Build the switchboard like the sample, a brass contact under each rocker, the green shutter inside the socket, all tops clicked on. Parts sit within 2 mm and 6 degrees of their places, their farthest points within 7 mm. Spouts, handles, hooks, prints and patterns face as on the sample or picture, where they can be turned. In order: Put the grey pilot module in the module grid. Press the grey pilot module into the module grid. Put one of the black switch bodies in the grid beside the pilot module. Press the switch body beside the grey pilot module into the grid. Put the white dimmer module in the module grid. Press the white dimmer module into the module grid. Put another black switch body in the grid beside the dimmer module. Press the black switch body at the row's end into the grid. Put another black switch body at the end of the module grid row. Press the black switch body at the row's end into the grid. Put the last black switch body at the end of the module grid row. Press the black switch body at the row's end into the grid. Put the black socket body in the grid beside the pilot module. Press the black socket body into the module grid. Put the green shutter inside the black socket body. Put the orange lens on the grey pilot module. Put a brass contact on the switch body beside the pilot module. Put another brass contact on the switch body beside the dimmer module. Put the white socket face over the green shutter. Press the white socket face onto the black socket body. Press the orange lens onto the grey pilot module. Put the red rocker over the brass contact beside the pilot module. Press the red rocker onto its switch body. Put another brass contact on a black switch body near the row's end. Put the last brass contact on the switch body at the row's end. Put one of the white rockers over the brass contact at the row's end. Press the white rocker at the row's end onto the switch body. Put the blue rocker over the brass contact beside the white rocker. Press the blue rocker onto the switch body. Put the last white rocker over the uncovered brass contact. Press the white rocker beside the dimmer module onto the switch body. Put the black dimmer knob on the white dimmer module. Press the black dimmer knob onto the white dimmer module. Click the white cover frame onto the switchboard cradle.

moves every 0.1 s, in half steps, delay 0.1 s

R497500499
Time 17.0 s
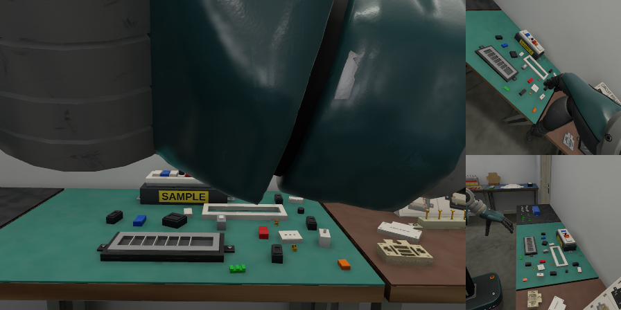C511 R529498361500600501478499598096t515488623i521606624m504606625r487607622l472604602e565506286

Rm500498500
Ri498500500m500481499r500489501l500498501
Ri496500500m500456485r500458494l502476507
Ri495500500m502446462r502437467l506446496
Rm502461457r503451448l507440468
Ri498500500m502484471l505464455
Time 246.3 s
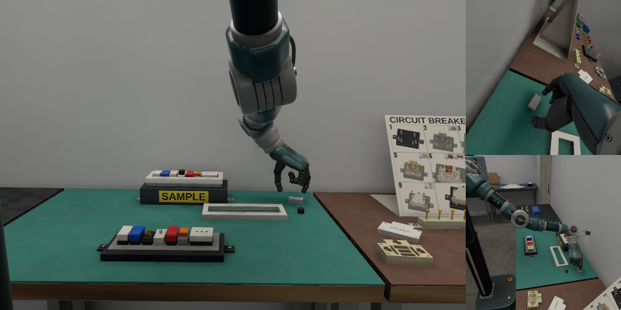C511 R544562473504599516599499485033t515514625i515580626m506544574r490540566l479540560e509488389

R515500506502514499500
R506494498500508500500
hold
hold
hold
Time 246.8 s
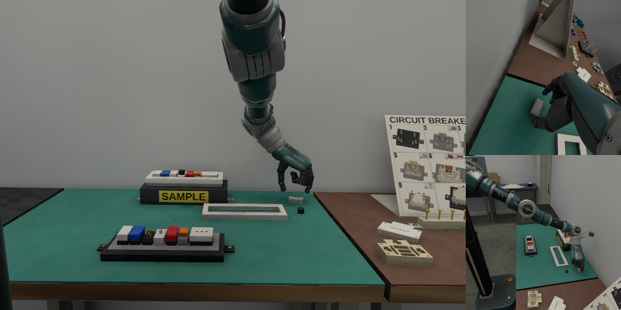C511 R546562475504599516598499478033t515514625i515580626m506544574r490540566l479540560e507477398

hold
hold
R498496494
Re502506499
Re509532484
Re513546477
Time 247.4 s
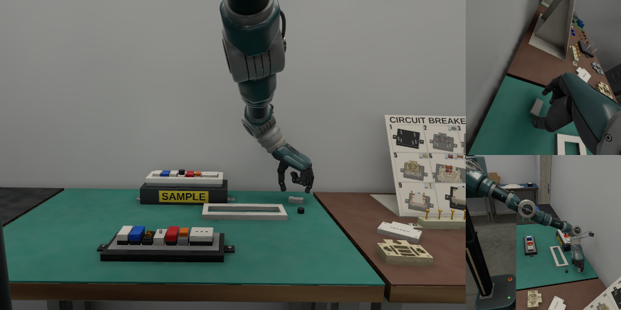C511 R546562475505599516598499478033t515514625i515580626m506544574r490540566l479540560e508480396

Re512544479
Re509540484
R496496495e509538489
Re509538491
Re508538491
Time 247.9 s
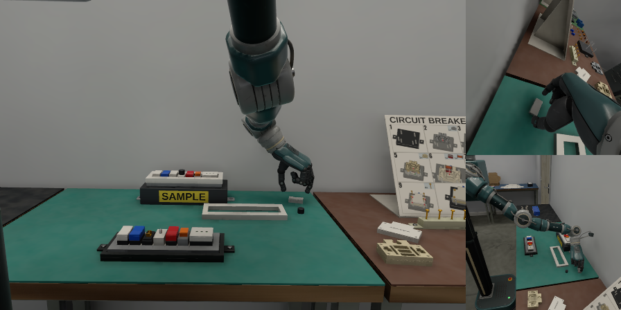C511 R546562474505599516598499478033t515514625i515580626m506544574r490540566l479540560e511493391

Re508538493
Re509538495
Re507540496
Re506538498
Re506538500
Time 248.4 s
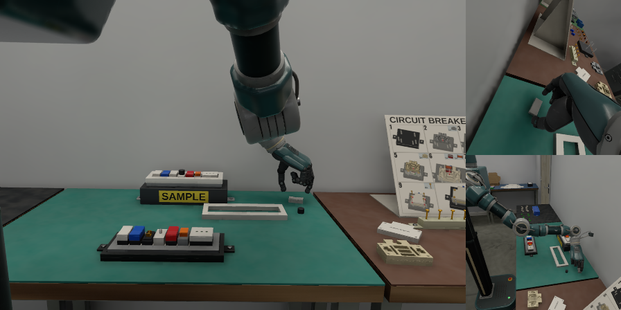C511 R546562474505599516598499478033t515514625i515580626m506544574r490540566l479540560e513505388

Re506536500
R497498497e504534501
Re505532503
Re505532503
Re506528504
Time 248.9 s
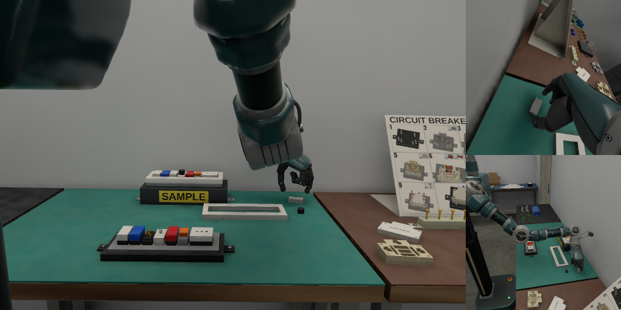C511 R546562474505599516598499478033t515514625i515580626m506544574r490540566l479540560e515516388

Re504526505
Re504524505
Re504520505
R497500499e502516506
Re501514504
